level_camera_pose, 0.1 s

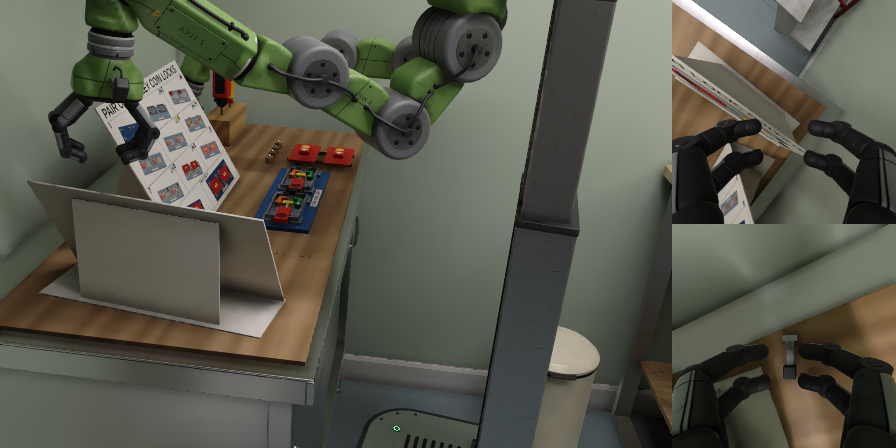R -376 566 1664, -38 93 0, 44 18 88, 29, tips 18 -22 131, 18 22 131, -18 22 131, -18 -22 130. L -310 356 969, -13 99 -6, -89 -14 -42, 45, tips 18 31 131, 18 -30 131, -18 -30 131, -18 29 130. Base. Camera 621, 3 41 91, 100 -6 0
R406642666462593500544518588029t500500500i500500500m500500500r500500500 L422589492487599494411486458045t500500500i500500500m500500500r500500500 B500500500

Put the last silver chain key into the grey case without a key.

R406644666 Lt500499500m500501499
